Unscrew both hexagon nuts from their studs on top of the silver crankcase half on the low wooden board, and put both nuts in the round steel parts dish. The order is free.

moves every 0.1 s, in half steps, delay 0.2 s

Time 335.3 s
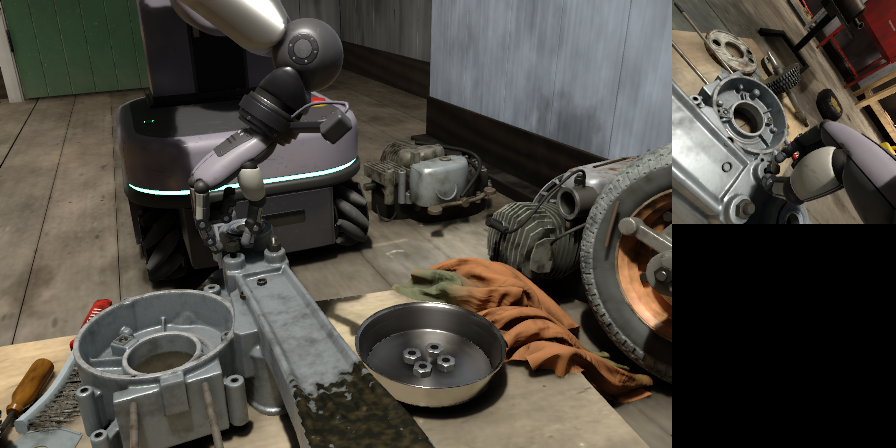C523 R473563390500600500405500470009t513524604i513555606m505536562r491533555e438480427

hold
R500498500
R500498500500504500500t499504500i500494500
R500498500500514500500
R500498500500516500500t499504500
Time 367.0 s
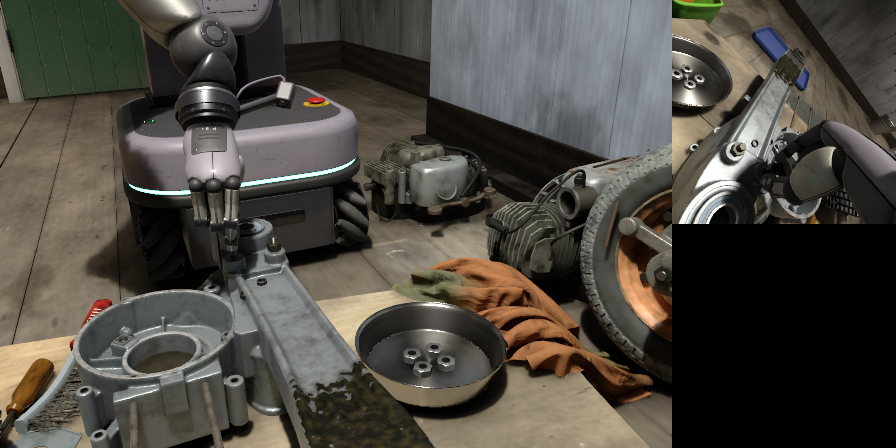C523 R473562390501600500502500400008t513524604i513556606m505535559r492533555e420464427

R500500503501650501500m500501501
R500498503501644501500m500501501
R501498504501604501500m500501501
R501498504501560501500m500501501
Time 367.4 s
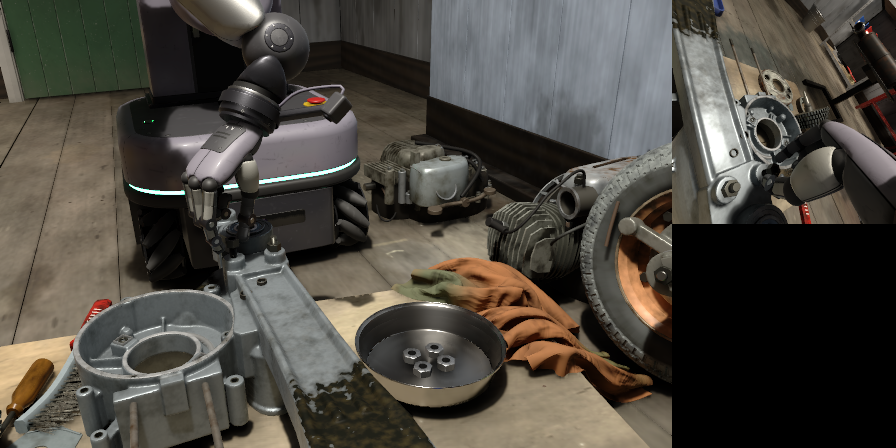C523 R472562390501600500421500439009t513524604i513556606m505536561r492533555e436474427

hold
hold
hold
hold
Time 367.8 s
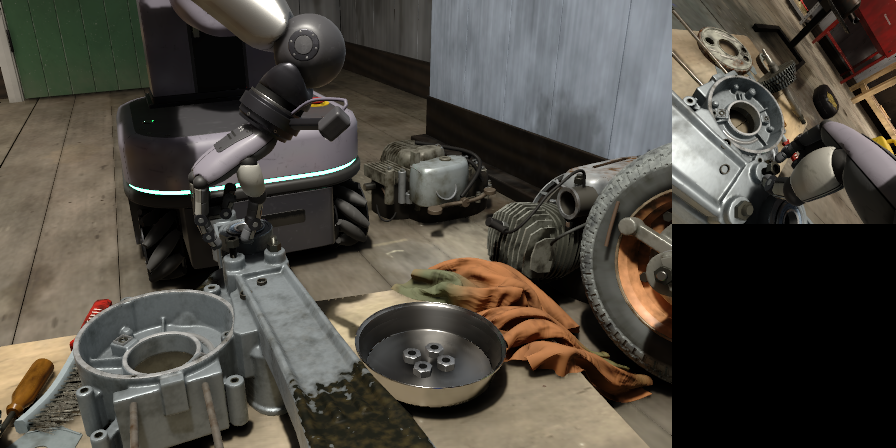C523 R473562390500600500404500471009t513524604i513556606m506537562r492533555e439478427

R500498500499508499500t500504500i501493500
R500498500499516499500
R499498501t500504500
R500498503500498500500t501500500i500497499
